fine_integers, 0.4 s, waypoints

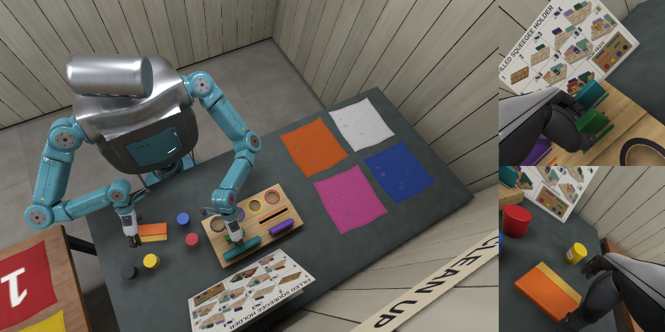R 378 -202 874, -1 0 -100, 92 -38 -1, 91, tips 15 -6 124, 21 100 125, 4 100 125. L 576 128 876, -2 4 -100, -100 2 2, 32, tips 15 -23 124, 21 -70 125, 4 -70 126. Base. Camera 761 25 2016, -34 24 -91, 48 88 6
37803,-20165,87392,-26093,-17430,77,9134,1516,-614,12401,2076,10023,12537,394,10016,12530,57624,12773,87627,-21919,22264,711,3170,1513,-2340,12441,2141,-7015,12548,420,-7004,12562,0,0,0

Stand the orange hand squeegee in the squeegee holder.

37985,-20141,84639,-26093,-17430,77,9135,1508,-623,12397,2078,10028,12535,393,9996,12531,56052,11089,95074,-19694,24358,585,3293,1513,-2240,12442,2147,-7115,12548,418,-7207,12567,-15,0,0
